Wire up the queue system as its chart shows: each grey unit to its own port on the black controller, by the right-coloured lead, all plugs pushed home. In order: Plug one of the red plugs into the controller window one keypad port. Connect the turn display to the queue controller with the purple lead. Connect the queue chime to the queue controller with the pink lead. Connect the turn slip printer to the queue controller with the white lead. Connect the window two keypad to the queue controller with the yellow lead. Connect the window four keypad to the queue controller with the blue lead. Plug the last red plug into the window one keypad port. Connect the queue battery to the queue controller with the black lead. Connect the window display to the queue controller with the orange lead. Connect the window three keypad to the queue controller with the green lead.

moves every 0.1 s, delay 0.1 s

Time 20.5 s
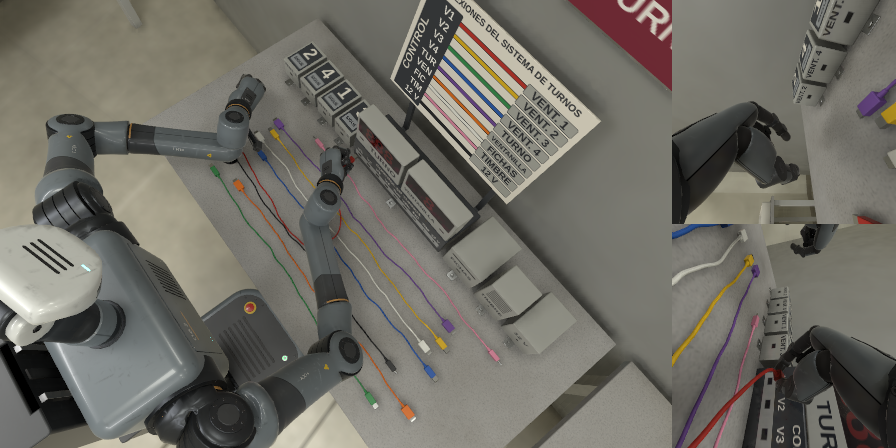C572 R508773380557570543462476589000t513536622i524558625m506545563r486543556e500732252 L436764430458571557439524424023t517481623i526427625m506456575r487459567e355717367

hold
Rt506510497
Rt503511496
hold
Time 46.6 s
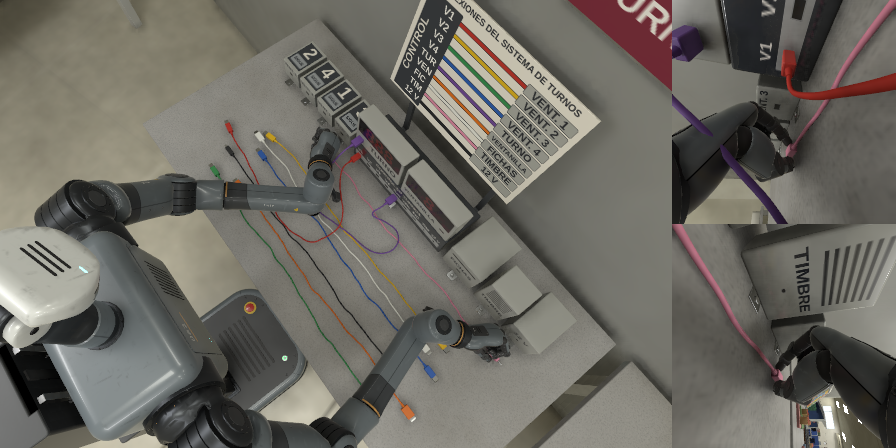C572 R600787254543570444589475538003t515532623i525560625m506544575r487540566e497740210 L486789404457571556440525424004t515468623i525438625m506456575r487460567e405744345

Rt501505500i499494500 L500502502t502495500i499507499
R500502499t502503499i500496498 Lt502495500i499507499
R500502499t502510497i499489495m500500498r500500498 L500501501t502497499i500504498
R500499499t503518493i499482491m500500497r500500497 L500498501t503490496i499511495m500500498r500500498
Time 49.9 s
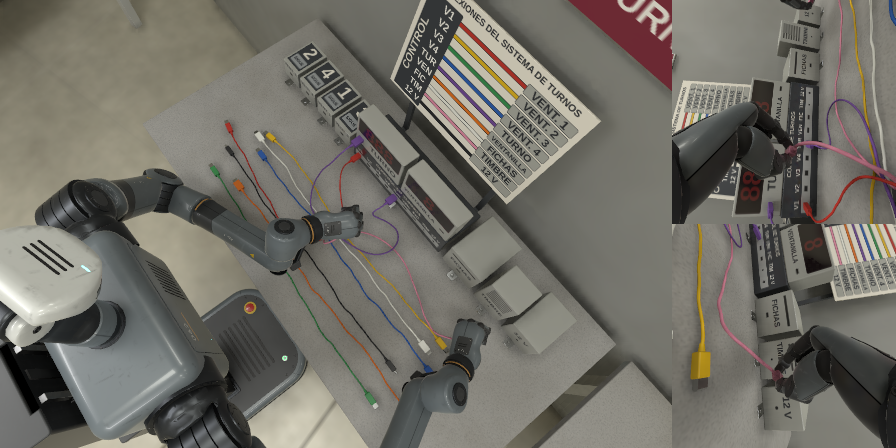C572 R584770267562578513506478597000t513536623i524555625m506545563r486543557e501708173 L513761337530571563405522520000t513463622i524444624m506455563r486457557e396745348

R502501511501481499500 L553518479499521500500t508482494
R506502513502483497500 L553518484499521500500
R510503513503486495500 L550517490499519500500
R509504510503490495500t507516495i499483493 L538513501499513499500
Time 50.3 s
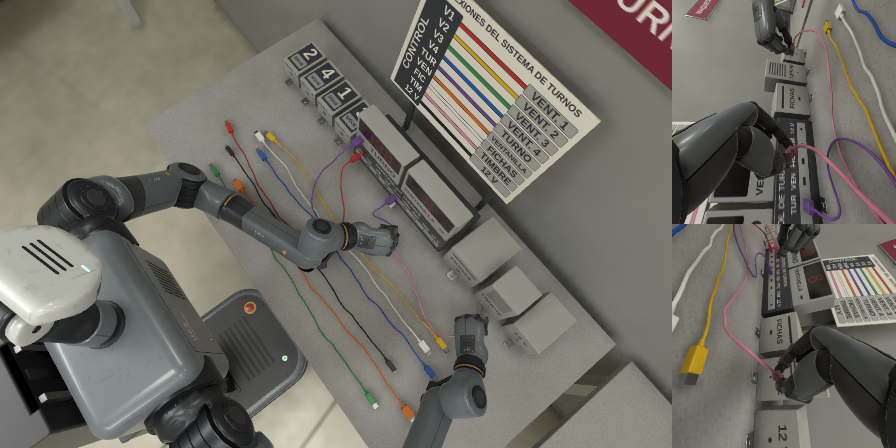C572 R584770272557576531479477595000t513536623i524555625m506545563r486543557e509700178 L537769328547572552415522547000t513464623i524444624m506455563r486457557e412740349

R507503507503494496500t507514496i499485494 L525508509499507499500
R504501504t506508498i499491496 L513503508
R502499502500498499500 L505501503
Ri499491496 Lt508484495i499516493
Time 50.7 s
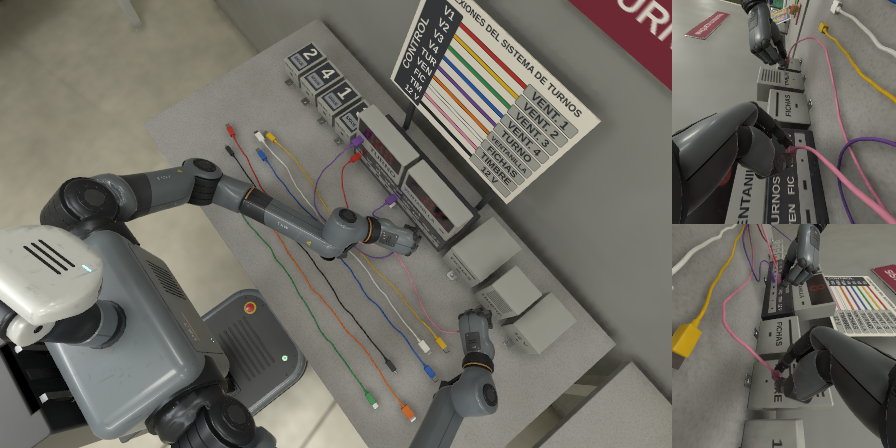C572 R588772275558571540468475591000t515535623i524556625m506545563r486543557e511704183 L549773330553572545421523557000t513464623i524444624m506455563r486457557e421735349

L501500501t507491497i499510496
Lt506492498i499508497
hold
hold
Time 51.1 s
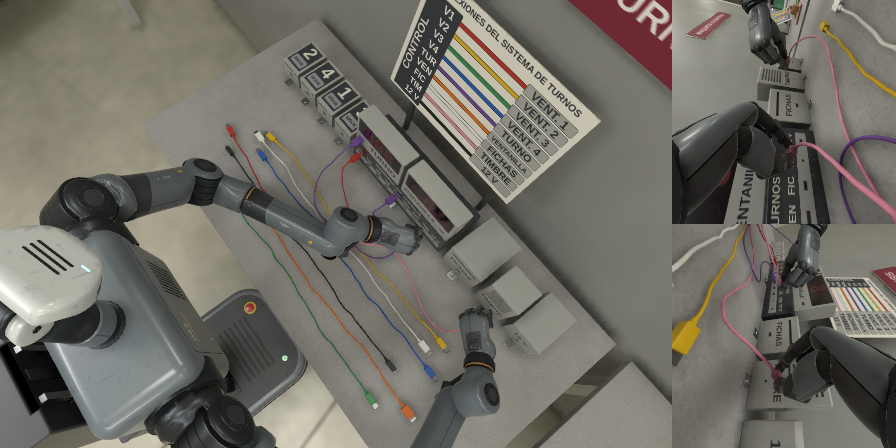C572 R588772276557571541466475591000t516535623i524557625m506545563r486543557e512703183 L550773330553572545421523557000t515465623i524444625m506455563r486457557e421735349

hold
hold
hold
hold
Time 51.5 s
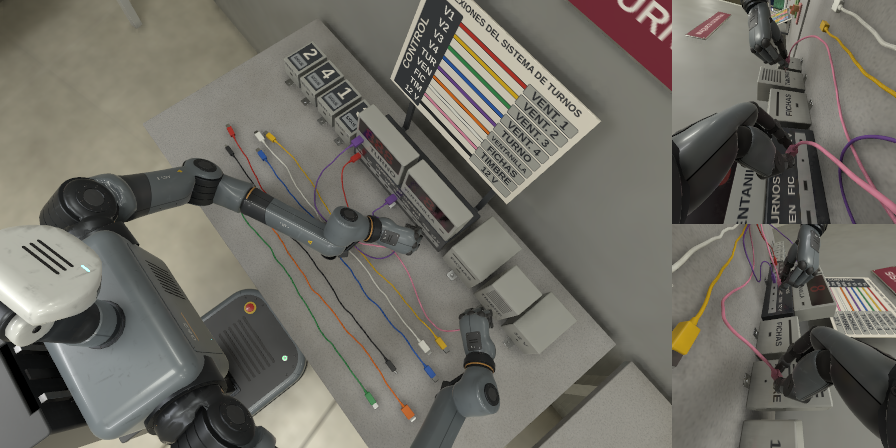C572 R588772276557571541466475591000t516535623i524557625m506545563r486543557e512703183 L550773330553572545421523557000t516466623i524444625m506455563r486457557e421735349

hold
hold
Rt502509498
hold
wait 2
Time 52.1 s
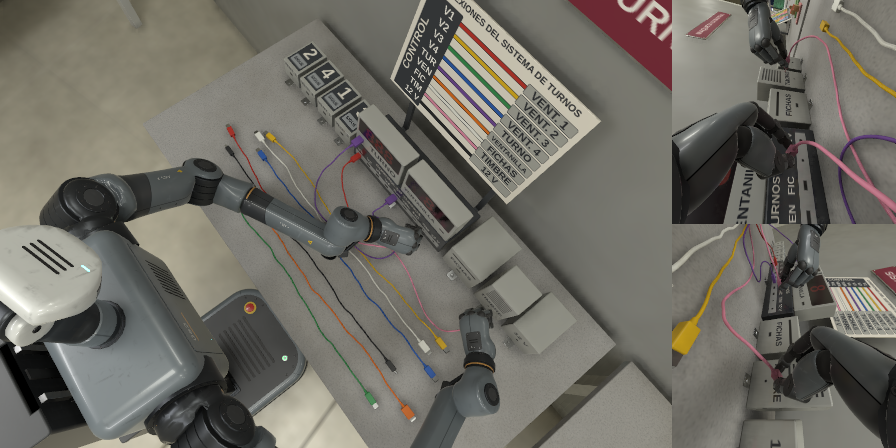C572 R588772276557571541466475591000t516534624i524557625m506545563r486543557e512703183 L549773330553572545421523557000t516466623i524444625m506455563r486457557e421735349

hold
R499506501 L500506501
R499512501 L501512503t502490497i499508497
R500516502 L501516504
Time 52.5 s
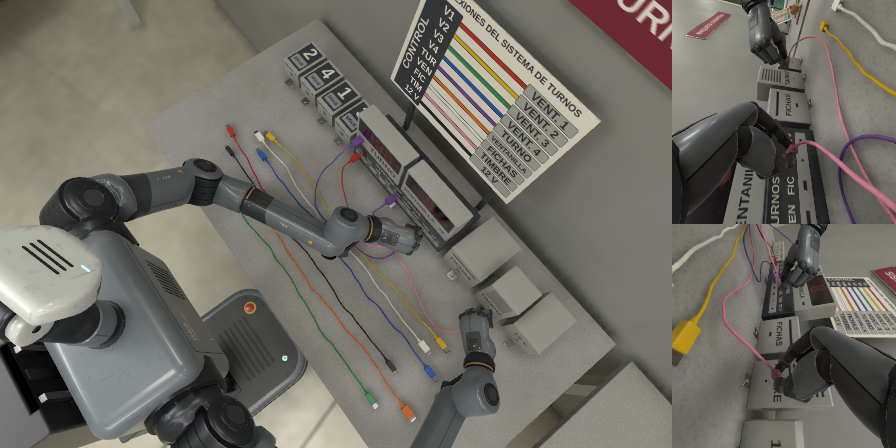C572 R588773276557571541466475591000t516534624i524557625m506545563r486543557e512704184 L549774330553572545421523557000t516466623i524444625m506455563r486457557e421735349

R501515502 L502515503
R500511503 L503512502
R501506503 L503508502
R502503504 L504504502
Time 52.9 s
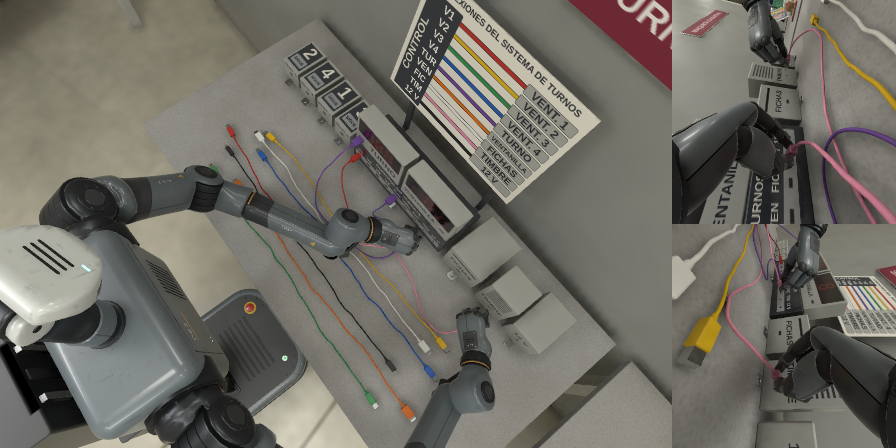C572 R588779277557571541467475591000t516534624i524557625m506545563r486543557e512708186 L550780332553572545421523557000t515465623i524444625m506455563r486457557e422737345

R502502504 L504502502
R501501503 L503501501
hold
R500499500
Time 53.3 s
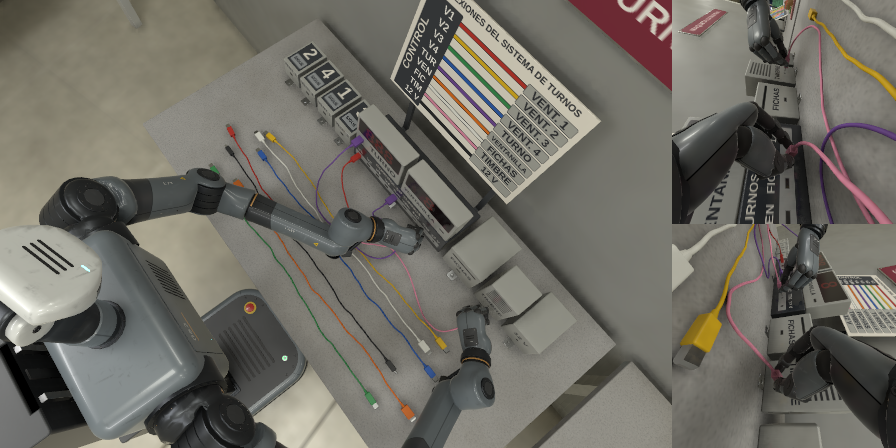C572 R589780278557571541466475591000t516534624i524557625m506545563r486543557e512710188 L552782333553572545421523557000t515465623i524444625m506455563r486457557e423737344

hold
Rt501509497i499491497
hold
hold
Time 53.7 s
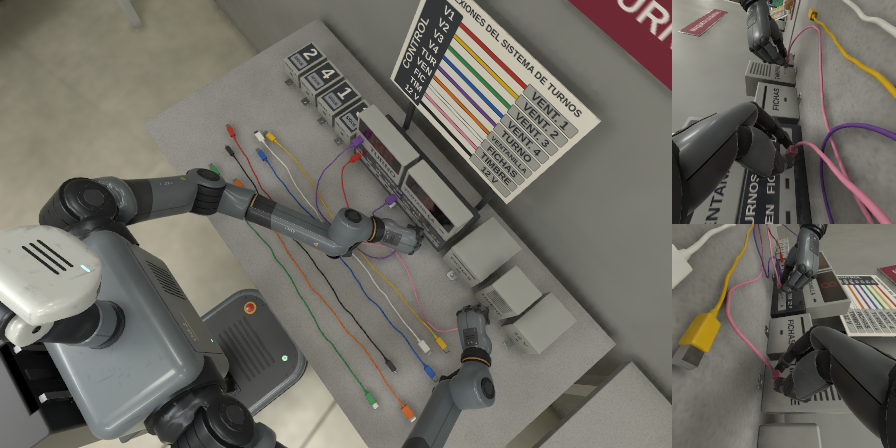C572 R589780278557571541467475591000t516535624i524557625m506545563r486543557e512710188 L552781333553572545421523557000t515465623i524444625m506455563r486457557e423737344

hold
hold
hold
hold
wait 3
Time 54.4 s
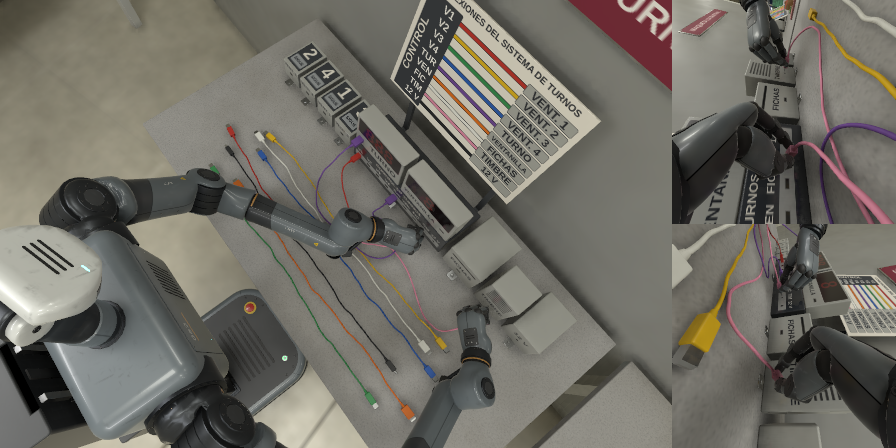C572 R589780278557571541467475591000t514535623i524557625m506545563r486543557e512710188 L552781333553572545421523557000t515465623i524444625m506455563r486457557e423737344

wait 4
Rt503509498
hold
hold
hold
R501501501 L501500500
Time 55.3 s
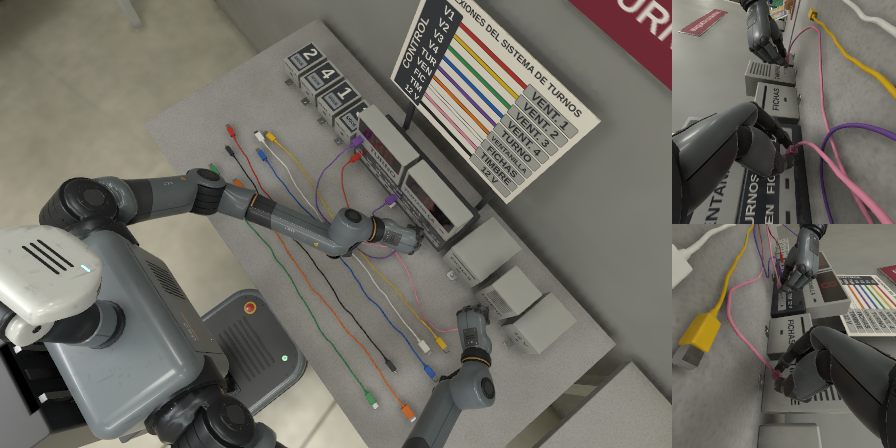C572 R589780278557571541467475591000t515535623i524557625m506545563r486543557e512710188 L552781333553572545421523557000t515465623i524444625m506455563r486457557e423737344

R502502502 L502501500
R502502503 L504501500
R502501503 L504501501
R502500503 L503500502
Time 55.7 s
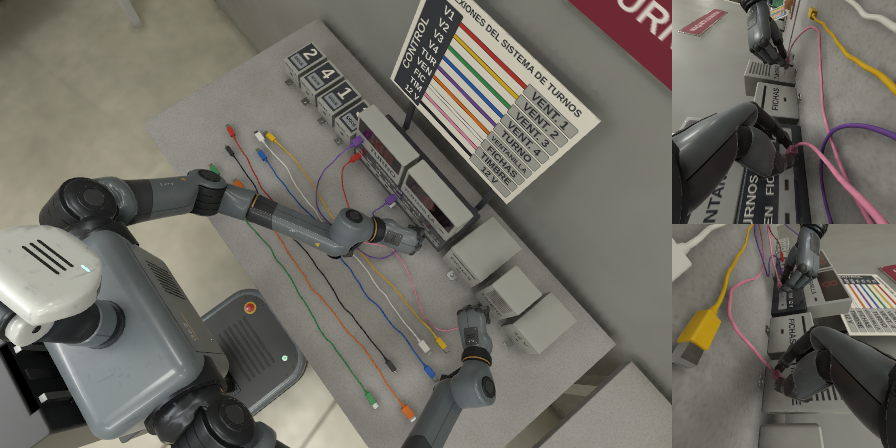C572 R590781279557571541467475591000t515535623i524557625m506545563r486543557e513710189 L553782332553572545421523557000t515465623i524444625m506455563r486457557e424737343

R502499502 L502499502
R502499502 L503499503
R504500503 L504500504
R505501504501501500500 L505501504t502489497
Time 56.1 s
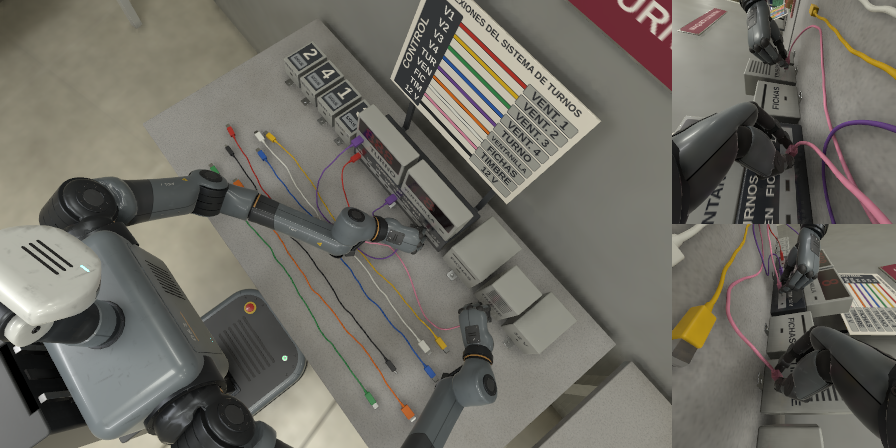C572 R590780280557571541467475591000t515535623i524557625m506545563r486543557e513710190 L554782333553572545421523557000t515465623i524444625m506455563r486457557e425736343

R505501504t503511496i499489496 L505502504t502487496i499510496
R505502503t504513496i499487495 Lt503485495i499512495
Rt504515495i499485494 Lt504483494i499514494
Rt504517494i499483493 Lt504482493i499516493
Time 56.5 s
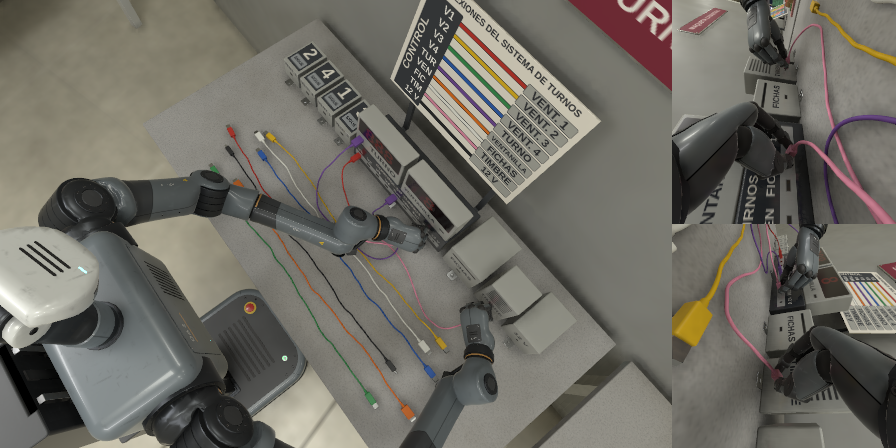C572 R592781281558571541467474591000t515535623i524556625m506545563r486543557e514711192 L555782334553572544421523557000t515465623i524444624m506455563r486457557e426736343

Rt504519493i499482492 Lt504480492i498518492
Rt504520492i498481491 L503502502
R504500502499499500500 L503502503t505481493
R506501503 L504502505
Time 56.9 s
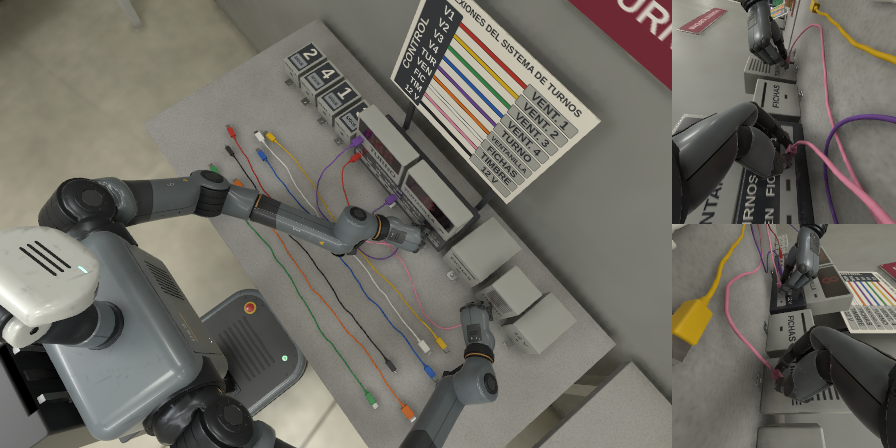C572 R592781281558571541467474591000t515536623i524556625m506545563r486543557e514711192 L555782334553572545421523557000t514464622i524444624m506455563r486457557e426736342

R507502504 L505503506
R507502505 L506503507
R508502506500501500500 L507504508500499500500
R509503506 L508504508
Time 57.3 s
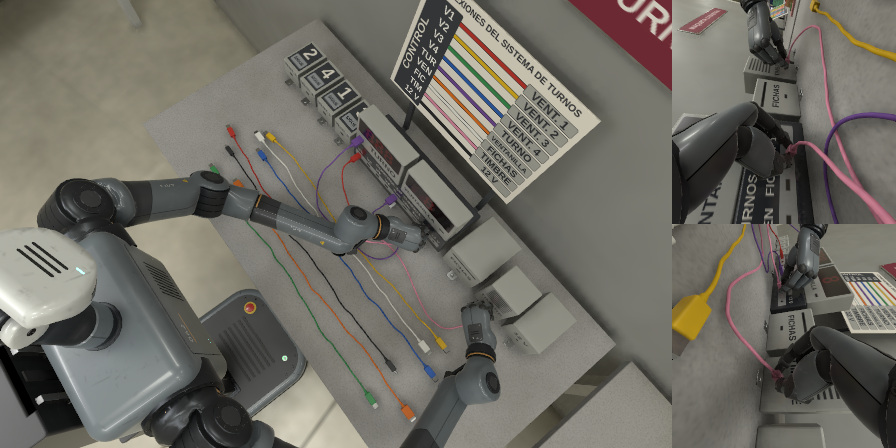C572 R592781281557571541466475591000t514536623i524555624m506545563r486543557e515711194 L555782334554572544421524557000t514464622i524444624m506455563r486457557e427736342

R510504506500501500500 L509505508
R510504507 L510505509501499500500
R509504506500501500500
R508504504 L507505508500499501500
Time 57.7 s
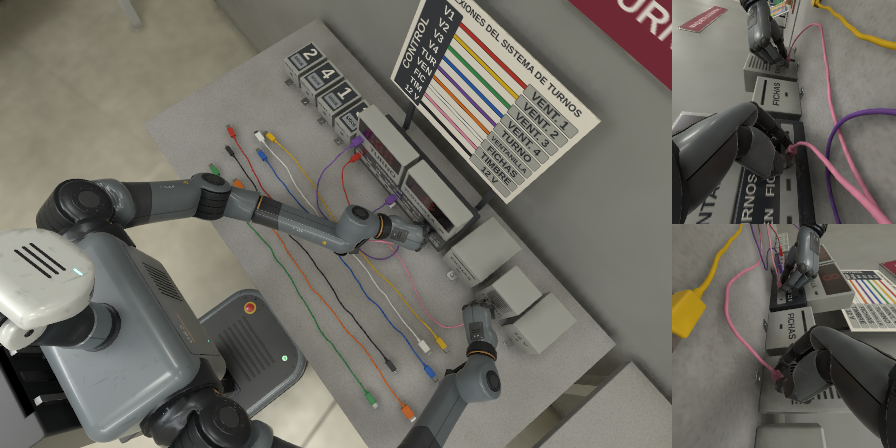C572 R593781282557571540467475591000t514535623i524555624m506545563r486543557e515712195 L557782335554571545421524556000t514465622i524445624m506455563r486457557e428736341

R508503505500500500500 L507504508500500501500
R508502505500499500500 L507503508500501500500
R508502505
R508502505500499500500
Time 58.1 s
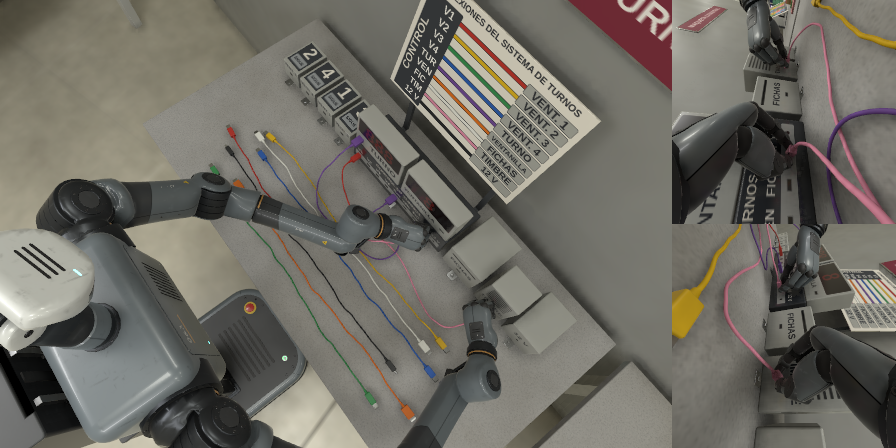C572 R593781282557571540467475591000t514535623i524555624m506545563r486543557e515712195 L557782335554572545421524557000t514465623i524445624m506455563r486457557e428735341

hold
R508502505
Rt503515496i499486494 L506504507t504485495i499513494
R505501503t501505499i500495498 L504502505t501495499i499505498
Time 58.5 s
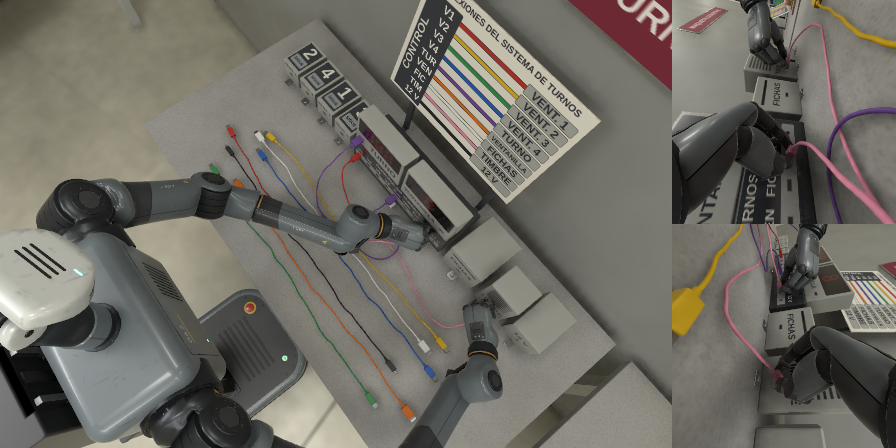C572 R593781282557571541466475591000t514535623i524555624m506545563r486543557e515711195 L557782335554572544421524557000t514465623i524445624m506455563r486457557e428735341

R502500501t500499500i500501500 L501501502t500501500i500499500
R501500500t500499500 L500500501t500501500i500499500
R500498499t500499500i500502500 L499498500t500502500i500498500
R498494499t500498500i500502500 L498493500t500502500i500498500
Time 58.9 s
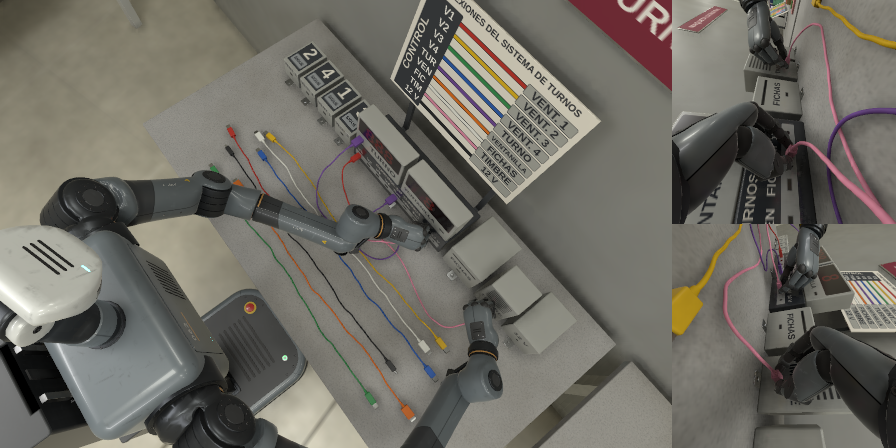C572 R593780282557571541466475591002t514533623i524557625m506545563r486543557e515711194 L556782335553572545421523557002t514467623i524442625m506455563r486457557e427736342

R496488497t501495500i501507500m500500502r500499502 L496488498t501506500i501494500m500500502r500501502
R496485495t502488500i501513500m500499506r500499505 L492482494t502511501i501487500m500501505r500501505e495494516
R495484495500501500500t502490500i501512500m500498507r500497507 L485478491m500502507r500503507e490495519
R490486493500504500500t502493500m500499507r500498507 L469481487500497500500t502507500m500501508r500502507
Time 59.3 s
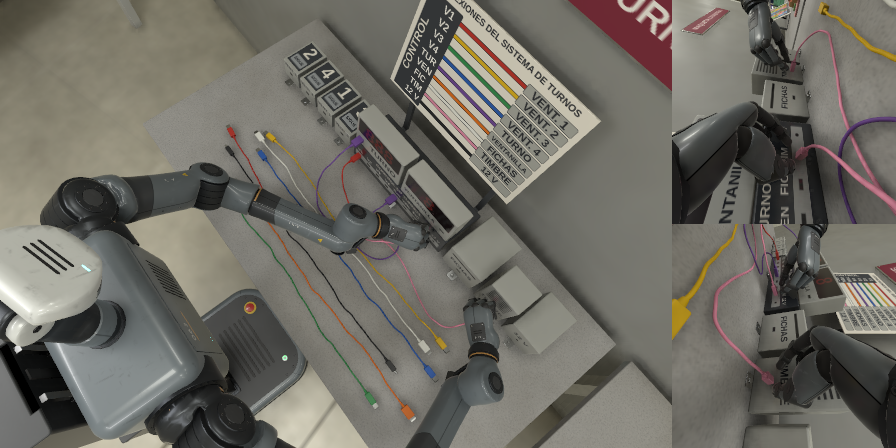C572 R592775280557571541466475591013t515525623i525566624m506544567r487542560e515708191 L554775333554571545421524557013t515474623i525434625m506456567r487458560e426734346

R483489489500507500500m500500506r500499505 L453486485500493500500m500500506
R474493485500512500500r500500503 L444485493500488500500t501501500r500500503
R469496484500517500500 L442482503500484500500m500500502
R470498485500519500500 L443481515500481500500e459512501
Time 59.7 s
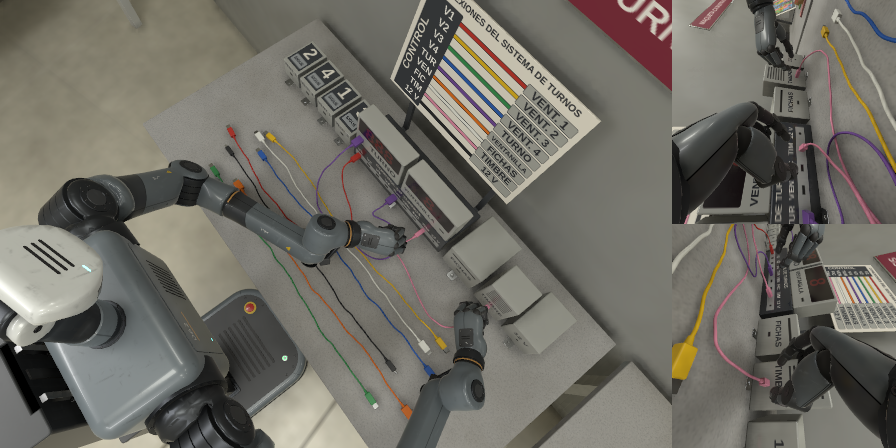C572 R583771275562571532480475595020t517521623i526571624m506544574r487540566e508706180 L534769329548572551415523547020t516479623i526428625m506456574r487460566e411739350

R474500487500519500500 L446481522500480500500m500500501
R480501491499519500500 L448482525500480500500
R485501494499520500500e464539504 L447482526501480500500
R487501496500520500500 L447481526501480501500
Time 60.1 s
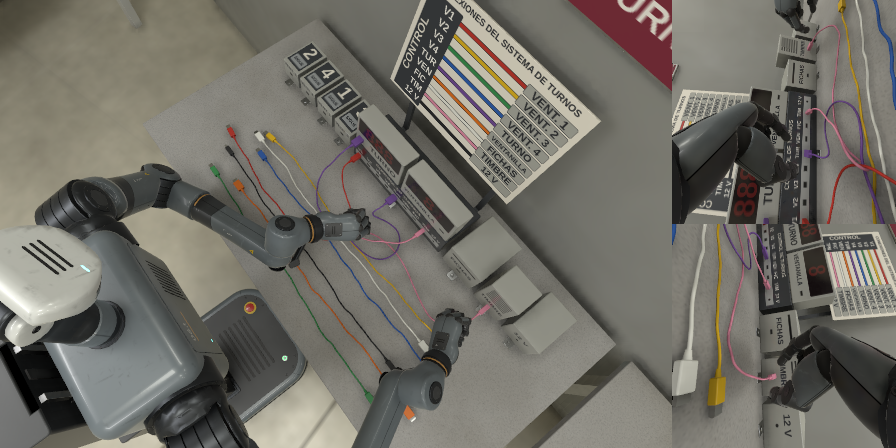C572 R574770270569572513507475597020t517521623i526571624m506544574r487540566e489721171 L509760338532572562405524521020t516479624i526428625m506456575r487460566e394744350

R487501497500520500500 L448482528500479501500
R486501498499519500500 L451486533500479500500e471499498
R485501498499519500500 L454491540501479500500e472496500
R485501498499519499500 L459496546501479501500e474495500
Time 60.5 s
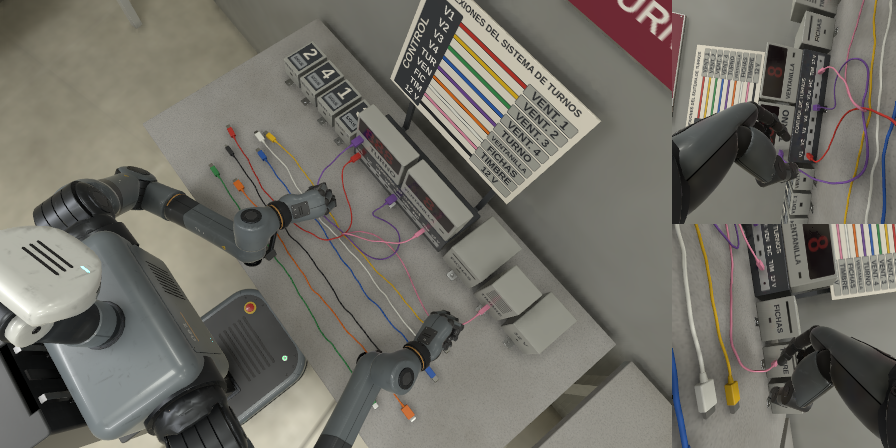C572 R568770266569572492535476590020t517521623i526571624m506544574r487540566e476736177 L487753351513572569403524493020t516479624i526428625m506456575r487460566e379744349

R486501499500519499500 L463501550501479501500e477495500
R487501499500519500500 L465506551501479501500e478495500
R488501499499519500500 L465512550501479500500e479495498
R489501500499519500500 L465518549501480500500e481495497
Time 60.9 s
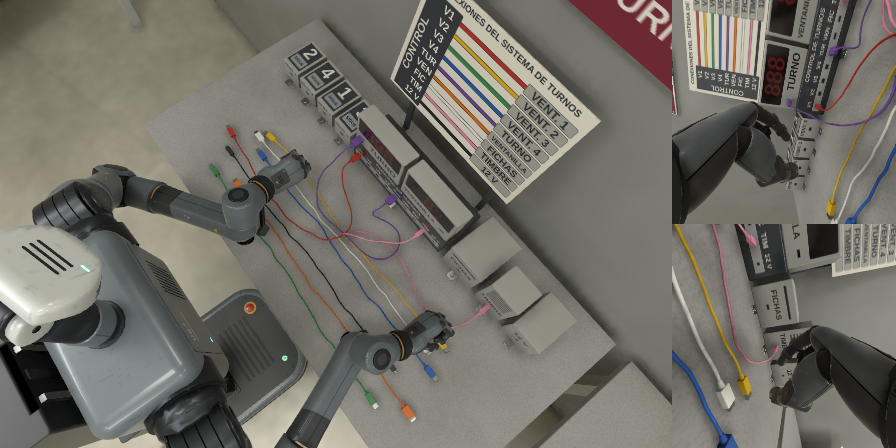C572 R563770264564571473560475576020t517521623i526571624m506544574r487540566e464747188 L470754372491571570409524465020t516479624i526428625m506456575r487460566e368742349

R490502500499519500500 L466522548501480501500e484496497
R491502500499519500500 L467524548500480501500
R492503500499519500500 L468525547500481500500
R490509499499517500500 L470529543501481500500
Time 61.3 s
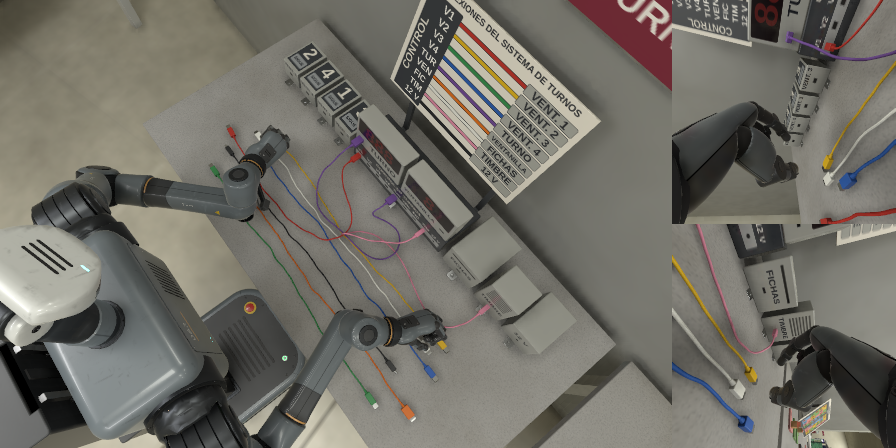C572 R558771262552571453581476553020t517521623i526571624m506544574r487540566e459753203 L452764395469571563426524437020t516479624i526428625m506456575r487460566e360740348

R489515497499514500500 L474532537501483500500
R493516498500511500500e499503511 L484531523500489500500e504503498
R498513500500508500500e505501507 L495527508500494500500e506503499
R501508500499504500500e505500503 L500516501
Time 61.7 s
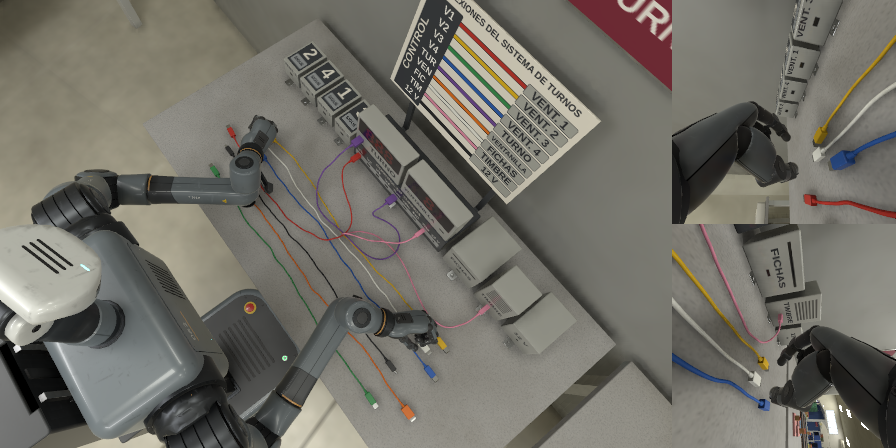C572 R555777261544571445589475539020t517521623i526571624m506544574r487540566e458754208 L444776406459571557438524425020t516479624i526428625m506456575r487460566e360741346

R501504500 L501507500
hold
hold
hold
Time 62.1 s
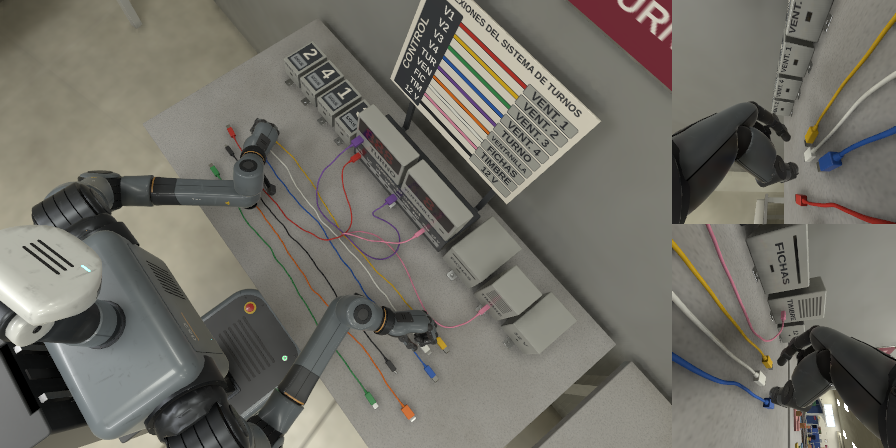C572 R555779261542571443590476537020t517521623i526571624m506544574r487540566e459754209 L444779406458571557439524425020t516479624i526428625m506456575r487460566e362742346

hold
hold
R501506498t500505500i500497500 L498507504500499500500t500495500i499504500
R502511497 L496514508
R502515498i500497500 L497517508i499504500
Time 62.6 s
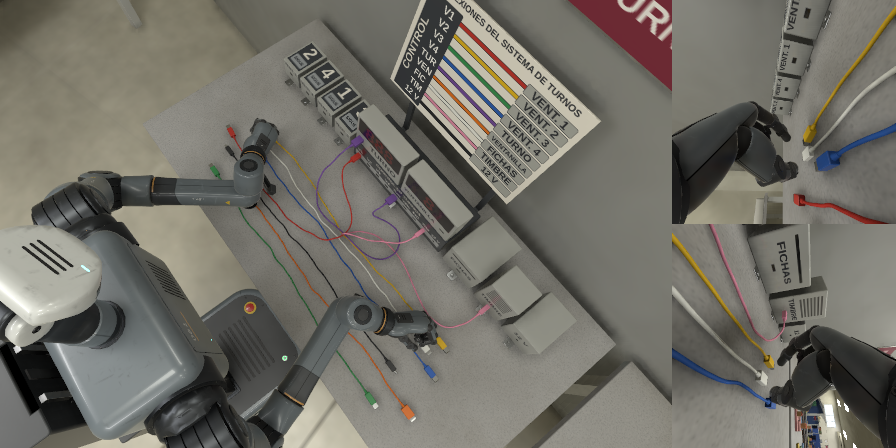C572 R555780260542571444590476537017t517523623i526570624m506544574r487540566e459754208 L444781407457571556439524424017t516477624i526430625m506456575r487460566e362742346

R502515499t500499500i500501500 L498517506500499500500t501498500i500503500
R501513499t501504499i500495499m500500499r500500499 L499515503t501492498i499508498m500500498r500500498
R500510499t500500501i500499500m500500501r500500501 L500512501t501499500i500502500m500499500r500500501
R500506500t501503500i500497500m500500501r500500501 L500509499t500494498i499507498m500500498r500500499
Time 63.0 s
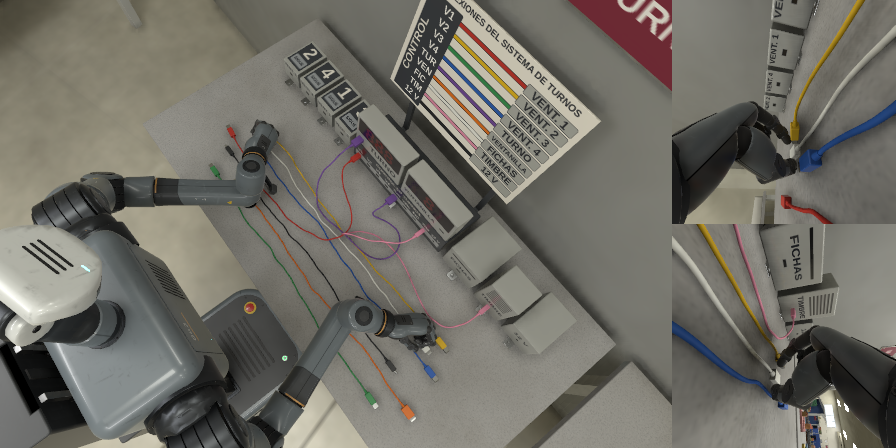C572 R556786260543571444590476537012t516526623i525567624m506544574r487540566e459754208 L443787409457570557440525424009t517471623i525435624m506456574r487460565e363743345

Rt502509498i499491498m500500498r500500498 Lt500491498i499511497m500500497r500500497
R501504500500500500500t503517495i499483494 Lt499503501i500500501m500500501r500500501
Rt503515496i499486495m500500497r500500497 Lm500500502
Rt502493502i501507502m500500502r500500502 Lt500508502i500498501
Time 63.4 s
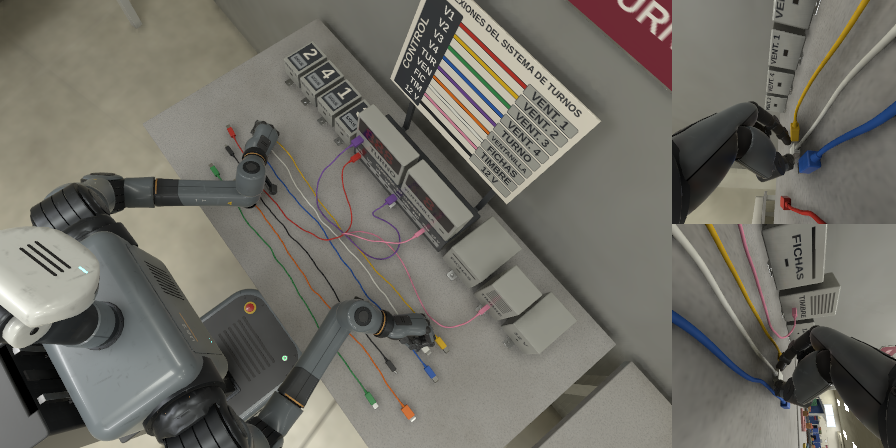C572 R555787260543571444590475537002t515533621i525560623m506544573r487540564e459754208 L443787409457570557441526424005t517468622i525435625m506456573r487460565e363743345

Rt503491503i501508503
Rt502496502i500503502 Lt500496500i499505500
R501503501t502505499i499493498m500500498r500500499 L500507500t500494500
R501504501t503512497i499484495m500500497r500500497 L500506500i499506500
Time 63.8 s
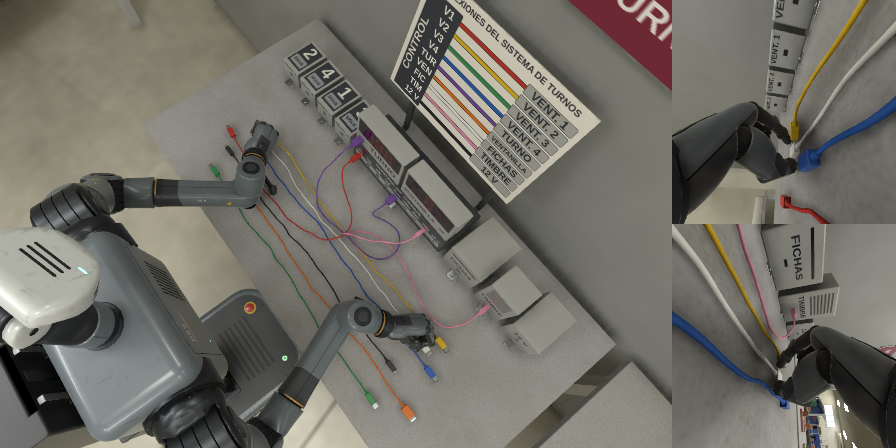C572 R556786260543571444589475537006t515532623i525566625m506544575r487540567e459754208 L443787409457570557441526424010t517471624i525434626m506456575r487460567e363743345

Rt503514496i499485495m500500497 Lt500495500i499509499
Ri499488496m500500497r500500497 Lt500496500i499509499
Rm500500497r500500497 Lt500496500i499510499
R500502500m500500497 L499506499t500496500i499511499
